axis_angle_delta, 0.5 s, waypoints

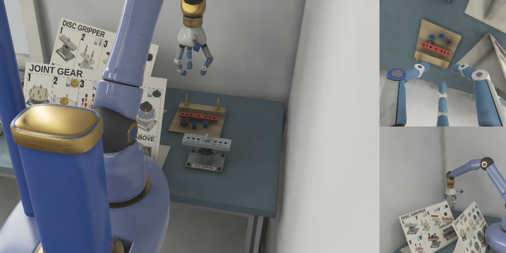R 560 -74 193, -1 1 -100, 16 99 0, 47, tips 0 -39 147, 24 14 147, -24 14 147. Base. Camera -718 -334 860, 81 16 -56, 21 -98 2

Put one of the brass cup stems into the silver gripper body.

position: 4.0 1.9 -7.4; rotation: 0.08 -0.18 -0.98 2.2; gripper: 1.3; thumb: 0.0 2.0 -0.3; index: -1.8 -1.1 -0.6; middle: 1.9 -1.1 -0.6
base: 0.0 0.0 0.0
